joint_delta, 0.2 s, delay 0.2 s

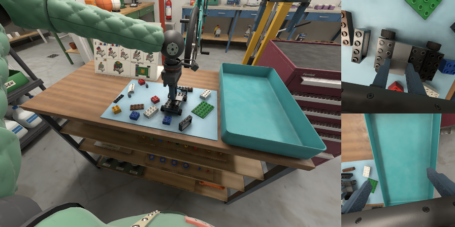R joints 120 52 -96 100 -69 104 -130, 736 -305 296, 0 0 -100, 0 -100 0, 110. L joints 115 36 -111 123 106 -73 -20, 605 47 57, -1 -4 -100, -98 19 1, 31. Torso joints 506. Camera 142 7 416, 69 8 -72, 11 -99 0

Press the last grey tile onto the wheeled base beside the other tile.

R500500500501500500500500 L498505504502501504498469
